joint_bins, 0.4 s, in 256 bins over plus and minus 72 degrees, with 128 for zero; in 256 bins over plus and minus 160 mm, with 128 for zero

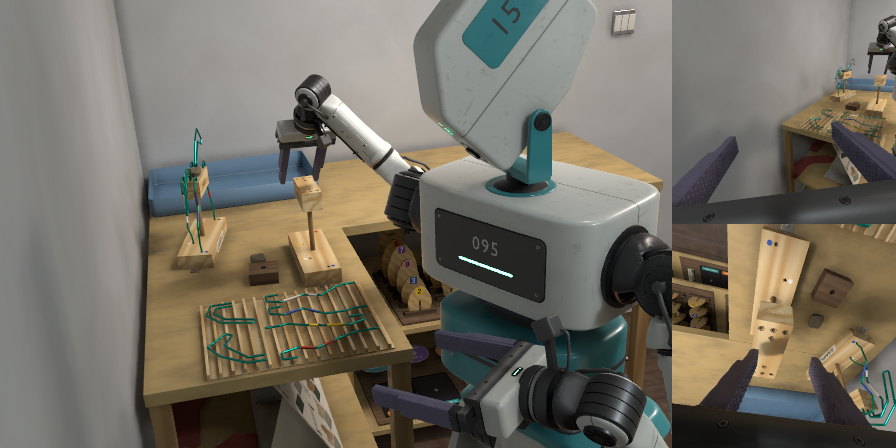R joints -65 40 119 101 -133 114 -135, -78 -758 1064, -14 -50 -86, 93 -37 7, 70. L joints 14 21 6 135 -83 82 -24, 349 54 1088, 16 -98 -15, -98 -17 8, 128. Torso joints 336. Base. Camera 953 680 1639, -57 -73 -37, -77 64 -7

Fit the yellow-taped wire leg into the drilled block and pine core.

138 124 122 146 137 121 119 34 128 128 128 128 128 128 128 255 128 128 128 128
